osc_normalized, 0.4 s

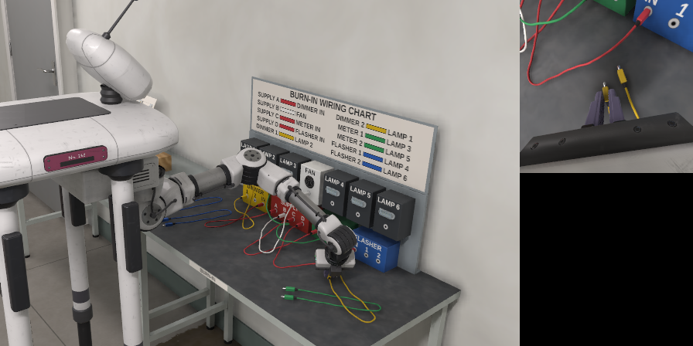R 729 -261 21, 37 46 -81, 78 -62 0, 10. Camera -460 -1277 922, 62 70 -35, 76 -65 4

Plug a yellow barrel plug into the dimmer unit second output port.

[-0.050, 0.001, 0.100, 0.000, 0.000, 0.000, 1.00]
